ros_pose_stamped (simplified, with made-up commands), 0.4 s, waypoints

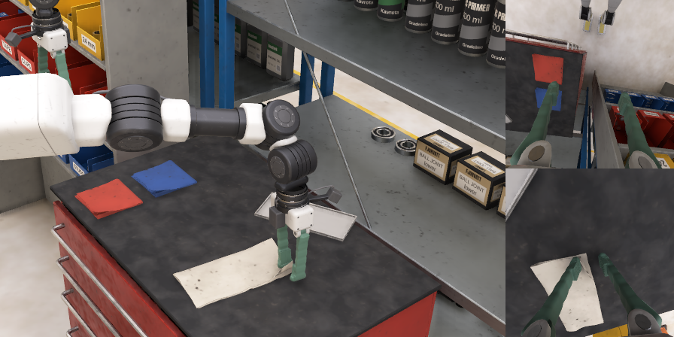R 640 -651 22, -1 -8 -100, -16 -98 8, 38. L 434 -2 227, 0 0 -100, 0 100 0, 124. Camera -195 -1588 1043, 52 67 -53, 80 -60 2
right_pose: {position: {x: 0.6405, y: -0.6512, z: 0.0219}, orientation: {x: 0.996, y: -0.082, z: -0.002, w: 0.040}}
right_gripper: {position: 0.0377}
left_pose: {position: {x: 0.4338, y: -0.0019, z: 0.2271}, orientation: {x: 0.000, y: -1.000, z: 0.000, w: 0.000}}
left_gripper: {position: 0.1240}

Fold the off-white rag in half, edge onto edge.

right_pose: {position: {x: 0.6335, y: -0.6749, z: 0.0487}, orientation: {x: 0.992, y: -0.101, z: -0.006, w: 0.077}}
left_pose: {position: {x: 0.4338, y: -0.0020, z: 0.2270}, orientation: {x: 0.000, y: -1.000, z: 0.000, w: 0.000}}
